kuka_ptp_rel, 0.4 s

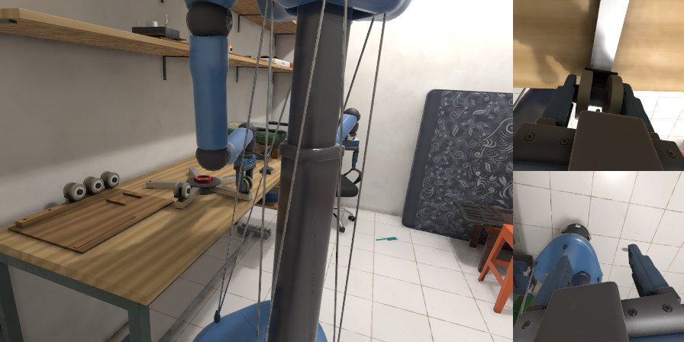R joints 69 -2 115 0 -113 -34, 199 -523 128, 0 0 -100, -57 -82 0, 76. L joints -49 -1 102 0 -101 76, 306 -47 62, 0 0 -100, 45 -89 0, 57. Torso joints 721. Base. Camera -716 576 483, 80 -53 -29, -54 -84 5

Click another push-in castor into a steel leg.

R: PTP_REL {A1 -0.30, A2 0.29, A3 -0.42, A4 -0.11, A5 0.01, A6 0.26}
L: PTP_REL {A1 0.13, A2 0.35, A3 -2.53, A4 0.06, A5 2.04, A6 -0.11}
L: GRIP(47.5)
